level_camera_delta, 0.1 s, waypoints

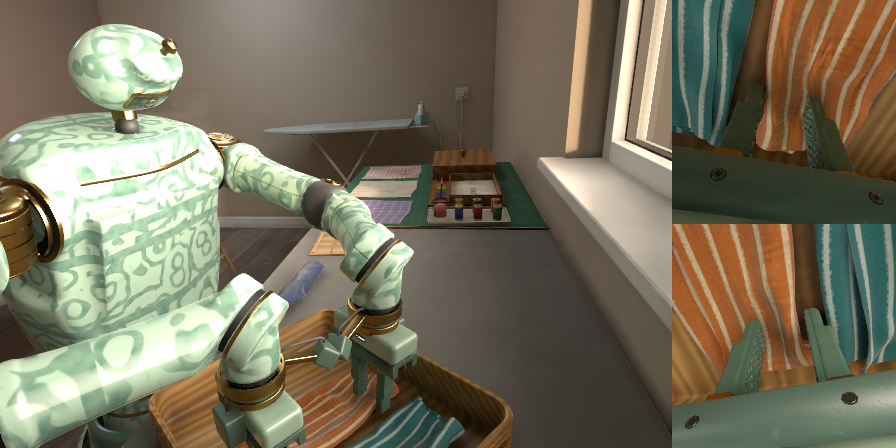R -114 427 389, -3 100 9, 63 9 -77, 33. L 15 427 498, -8 100 4, -66 -9 75, 33. Base. Camera 454, -3 33 95, 100 8 0

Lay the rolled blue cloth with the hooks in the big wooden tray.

R502500498497500498503 L502500498498500499503 B500500500
